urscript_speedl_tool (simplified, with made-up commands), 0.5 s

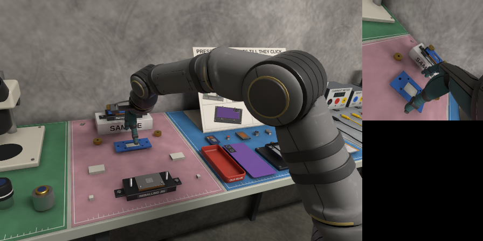R -116 358 638, 0 100 0, -39 0 92, 79, tips 13 -6 105, 20 86 106, 5 87 105. Base. Camera 407, 3 43 90, 100 -7 0

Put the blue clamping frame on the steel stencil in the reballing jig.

speedl(in_tool([-0.001, -0.001, 0.020, 0.00, 0.00, 0.00]), a=5)
rq_move(33)
set_thumb([0.000, 0.004, 0.000])
set_index([0.000, -0.005, 0.000])
set_middle([0.000, -0.006, 0.000])
set_base([0.000, 0.000, 0.000])
